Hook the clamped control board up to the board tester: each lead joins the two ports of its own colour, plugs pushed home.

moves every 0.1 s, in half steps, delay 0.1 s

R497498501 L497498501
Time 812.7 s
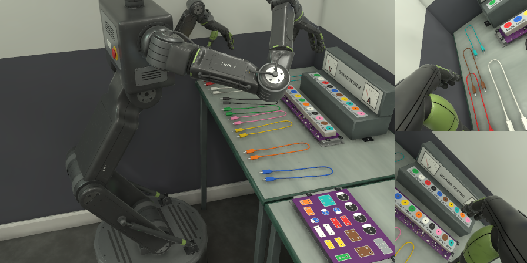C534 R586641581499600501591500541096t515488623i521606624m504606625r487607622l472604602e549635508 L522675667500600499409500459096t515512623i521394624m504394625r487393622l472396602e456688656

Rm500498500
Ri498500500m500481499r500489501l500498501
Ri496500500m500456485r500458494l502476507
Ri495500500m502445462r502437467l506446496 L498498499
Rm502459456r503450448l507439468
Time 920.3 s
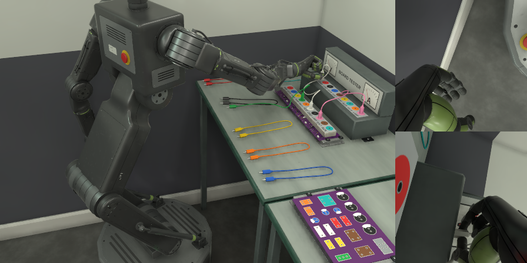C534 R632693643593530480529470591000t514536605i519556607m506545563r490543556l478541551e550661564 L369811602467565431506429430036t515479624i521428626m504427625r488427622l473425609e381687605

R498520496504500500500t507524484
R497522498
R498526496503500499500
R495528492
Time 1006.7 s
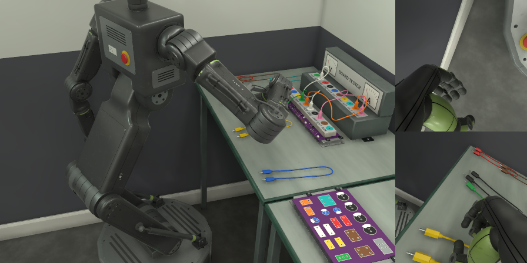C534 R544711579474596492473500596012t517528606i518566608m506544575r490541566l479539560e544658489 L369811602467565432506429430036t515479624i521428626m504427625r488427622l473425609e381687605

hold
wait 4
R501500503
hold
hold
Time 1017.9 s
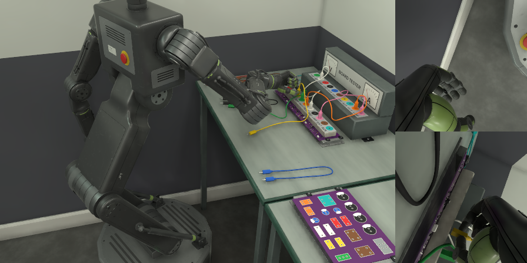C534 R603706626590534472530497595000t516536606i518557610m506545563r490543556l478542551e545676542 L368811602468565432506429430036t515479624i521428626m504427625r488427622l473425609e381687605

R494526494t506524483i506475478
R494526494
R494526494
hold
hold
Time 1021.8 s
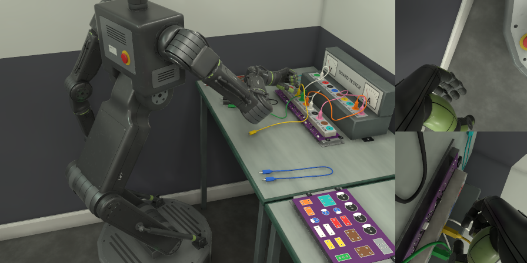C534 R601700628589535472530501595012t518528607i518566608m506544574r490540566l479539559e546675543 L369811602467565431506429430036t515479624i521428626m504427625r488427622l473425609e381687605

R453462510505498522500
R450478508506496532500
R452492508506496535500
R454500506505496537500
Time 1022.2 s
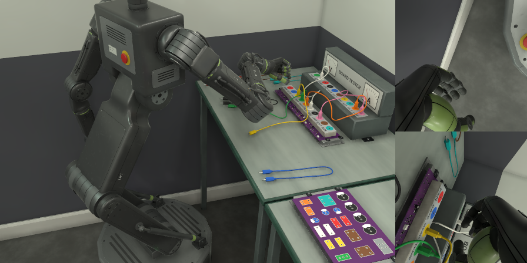C534 R590693630583550475527503596012t518528607i518566608m506544574r490540566l479539559e546675543 L369811602467565431506429430036t515479624i521428626m504427625r488427622l473425609e381687605

R452500508505494537500
R452500508505494537500e503496502
R454500506505494537500
R456500505505494537500
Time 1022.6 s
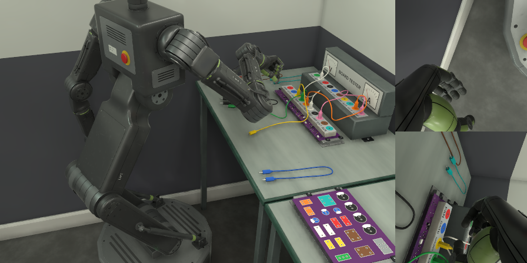C534 R579694632567572481522506597012t518528607i518566608m506544574r490540566l479539559e546674544 L369811602467565431506429430036t515479624i521428626m504427625r488427622l473425609e381687605

R454500506507496538500
R454500506507496538500
R455502507506494535500
R455508507506494535500
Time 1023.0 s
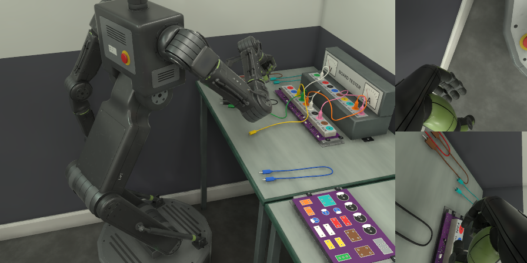C534 R568695633546588487516506599012t518528607i518566608m506544574r490540566l479539559e545675544 L369811602467565431506429430036t515479624i521428626m504427625r488427622l473425609e381687605

R454514506505494537500
R455518507505494537500
R455522507505494537500
R455524507505496537500
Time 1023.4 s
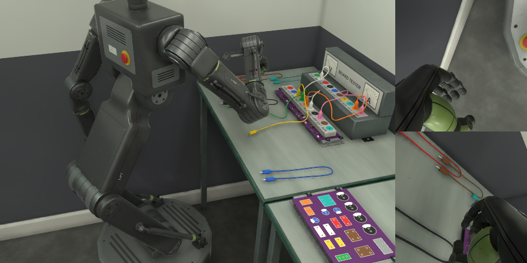C534 R557699635521597492510506599012t518528607i518566608m506544574r490540566l479539559e542678544 L369811602467565431506429430036t515479624i521428626m504427625r488427622l473425609e381687605

R454524506507496538500
R454524506508494536500
R455524507506494535500
R460526508505496534500
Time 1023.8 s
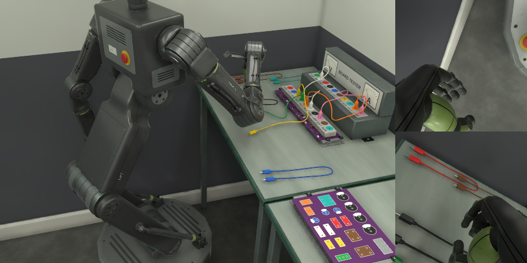C534 R546704637495600497504503600012t518528607i518566608m506544574r490540566l479539559e538682544 L369811602467565431506429430036t515479624i521428626m504427625r488427622l473425609e381687605

R463526505505496529500
R472526503504496524500
R479526503503496518500
R487520501502498511500
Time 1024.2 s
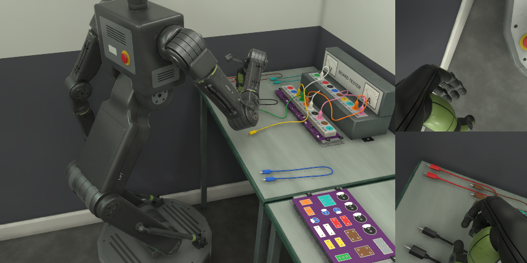C534 R538710638474597499501501600012t518528607i518566608m506544574r490540566l479539559e534685544 L369811602467565431506429430036t515479624i521428626m504427625r488427622l473425609e381687605

R494508501501500506500
hold
hold
R498502499
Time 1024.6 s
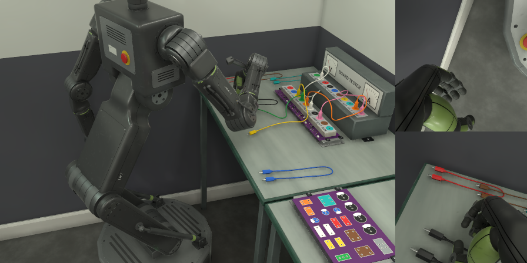C534 R536711638471596500500500600012t518528607i518566608m506544574r490540566l479539559e533685544 L369811602467565431506429430036t515479624i521428626m504427625r488427622l473425609e381687605

R487510499500502500500
R474520500
R467526500500504500500
R466528502
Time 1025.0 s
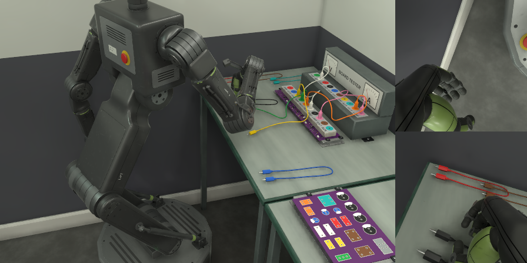C534 R531715638470596501502500600012t518528607i518566608m506544574r490540566l479539559e530687542 L369811602467565431506429430036t515479624i521428626m504427625r488427622l473425609e381687605

R477526509501502498500
R490522515
R499518516
R501518510
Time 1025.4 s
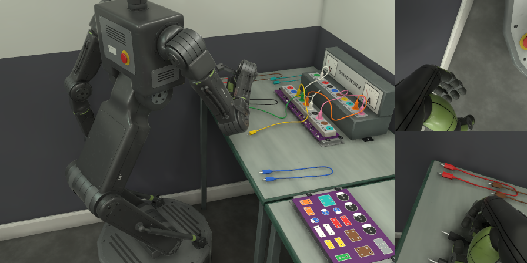C534 R528720641471596501503500600012t518528607i518566608m506544574r490540566l479539559e527689544 L368811602467565431506429430036t515479624i521428626m504427625r488427622l473425609e381687605

hold
Rt499500500
hold
hold
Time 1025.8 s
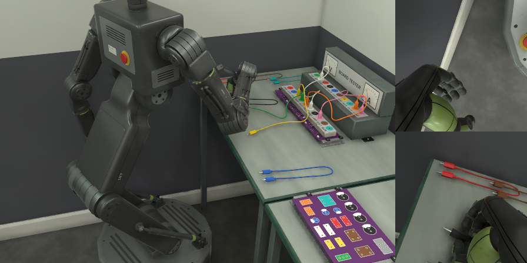C534 R528721641471596501503500600012t518528606i518566608m506544574r490540566l479539559e527689544 L368811602467565432506429430036t515479624i521428626m504427625r488427622l473425609e381687605

R503504499t499505500i500495500
R503506499
Ri500495500
Ri501495500
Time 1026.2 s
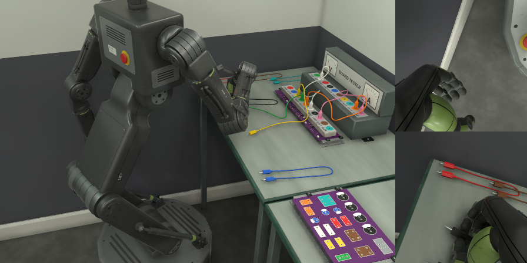C534 R528721642471596502503499600006t518531606i518562608m506544574r490540566l479539559e527689544 L368811602467565432506429430036t515479624i521428626m504427625r488427622l473425609e381687605

hold
Rt500502501i501495501
Rt500499501i500499500
R501508498t501507497i501493496m500500498r500500498l500501499
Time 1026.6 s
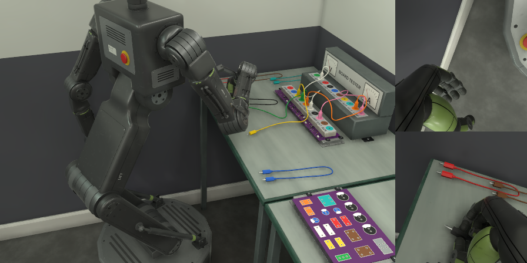C534 R528721642471596502503499600004t518532606i519558608m506544574r490540566l479539559e527689544 L368811602467565431506429430036t515479624i521428626m504427625r488427622l473425609e381687605

Rt501514492i502487491m500500497r500500497l500500497
R501506498t502518491i503485490m500500497l501500497
Rt501516492m500500497r500500497l501501497
Rt502517492i500484491m500500497r500500497
